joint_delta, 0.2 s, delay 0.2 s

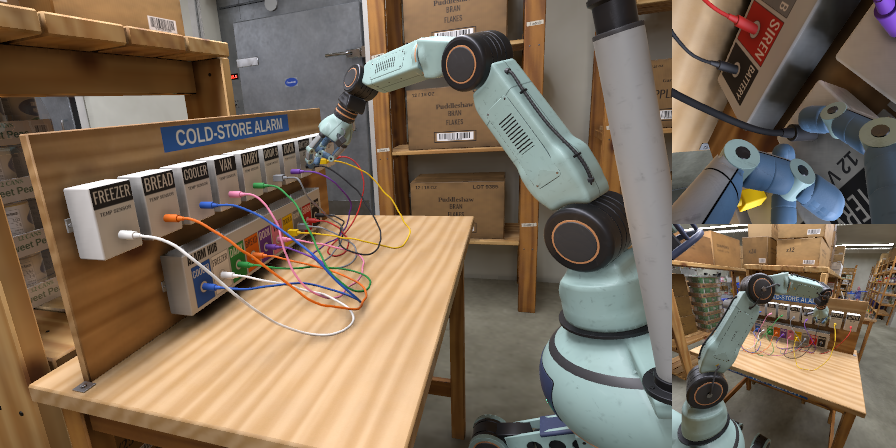R joints 33 17 69 31 54 -44, 607 -269 217, 57 0 -82, 82 1 57, 30, tips 0 28 99, 18 10 145, -18 10 145. Torso joints 81. Base. Camera 106 854 371, 37 -89 -26, -93 -36 -8

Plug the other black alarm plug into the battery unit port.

R504493495499512503504t500501503i502502502m498501502 B500500500
